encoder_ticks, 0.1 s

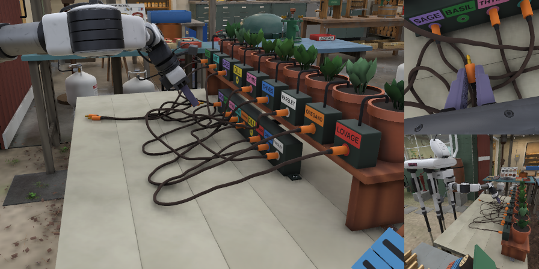R joints 37 98 -97 111 -118 73 81, 804 142 67, 54 0 -84, 0 -100 -1, 12. Torso joints 587. Base. Camera 544 -944 388, 24 90 -36, 97 -26 0
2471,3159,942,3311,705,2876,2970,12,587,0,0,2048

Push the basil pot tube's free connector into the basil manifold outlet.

2452,3140,926,3252,692,2848,2937,0,587,0,0,2048
